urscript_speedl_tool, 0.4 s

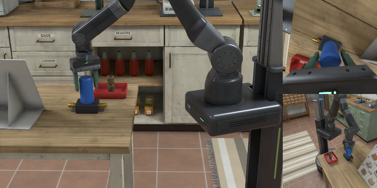R -232 692 1752, 0 100 0, -90 0 -43, 68. Camera 798, -1 38 92, 100 2 0

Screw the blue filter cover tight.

speedl(in_tool([0.000, 0.000, 0.002, 0.00, 0.00, -1.27]), a=5)
rq_move(97)
